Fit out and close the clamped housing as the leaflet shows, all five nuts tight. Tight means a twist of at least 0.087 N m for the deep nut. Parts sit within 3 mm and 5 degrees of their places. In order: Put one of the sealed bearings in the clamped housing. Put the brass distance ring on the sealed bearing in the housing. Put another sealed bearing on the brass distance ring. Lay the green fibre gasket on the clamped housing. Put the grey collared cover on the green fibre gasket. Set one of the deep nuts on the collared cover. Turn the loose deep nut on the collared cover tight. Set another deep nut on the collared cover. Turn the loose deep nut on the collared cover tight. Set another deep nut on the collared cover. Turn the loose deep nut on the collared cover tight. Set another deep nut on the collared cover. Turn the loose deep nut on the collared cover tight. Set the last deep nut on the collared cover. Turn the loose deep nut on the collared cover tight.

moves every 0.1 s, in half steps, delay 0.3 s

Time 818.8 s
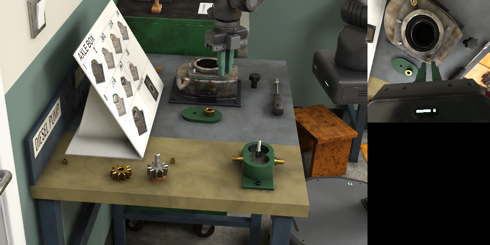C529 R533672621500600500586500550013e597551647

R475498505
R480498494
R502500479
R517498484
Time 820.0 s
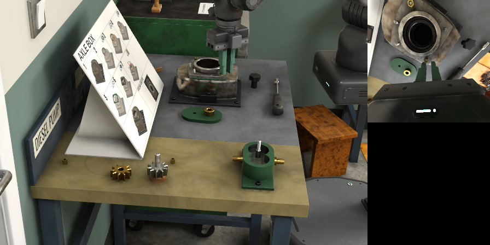C529 R531671623501600499586500551013e596552648

R523498503
R510498520
R490498522
R481498514
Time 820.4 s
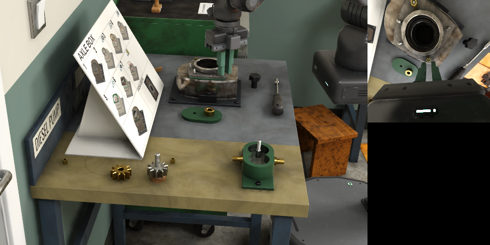C529 R533672621500600500586500550013e597551647

R475498505
R480498494
R502500479
R517498484
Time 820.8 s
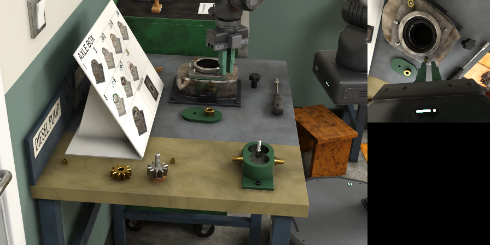C529 R530671623501600500586499550014e596552648

R523498503
R510500520
R490498522
R481498514
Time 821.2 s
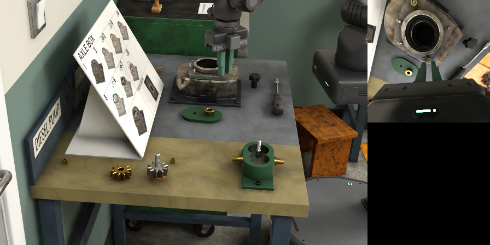C529 R533672621500600500586500550013e597551647

R475498505
R484498493
R506498478
R518498486
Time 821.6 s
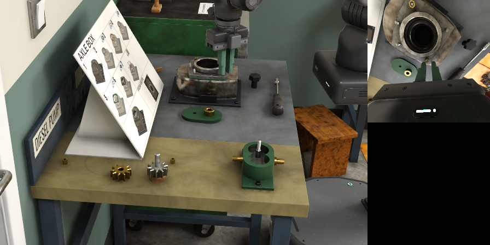C529 R530671623501600500586500550014e595552648

R523498503
R510498520
R490498522
R479498515
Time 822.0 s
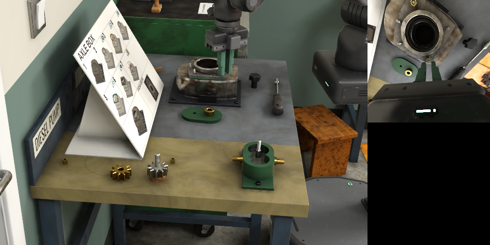C529 R533672621500600500586500550013e597551647

R477500507
R490500492
R505498476
R517498484
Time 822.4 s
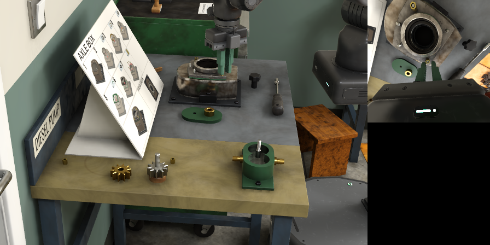C529 R530672623501600500586499550014e595552648

R523498501
R510498520
R491498524498500500504
R484498514
